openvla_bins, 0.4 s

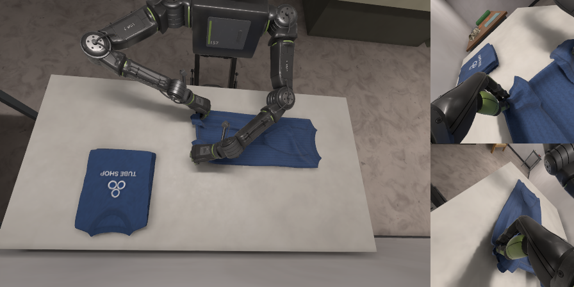R -68 -157 978, -11 31 94, 99 5 10, 0, tips 12 35 125, 20 48 125, 4 51 125, -13 48 122, -28 49 109. L -75 51 911, -17 30 94, 99 7 15, 3, tips 15 -34 126, 25 -51 126, 4 -53 127, -13 -48 122, -28 -49 109. Base. Camera 1740, 10 -31 -95

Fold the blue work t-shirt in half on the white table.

142 119 101 128 116 132 0 128 128 128 128 128 128 128 128 128 128 128 128 128 128 128 143 121 102 127 118 131 0 128 128 128 128 128 128 128 128 128 128 128 128 128 128 128 128 128 128
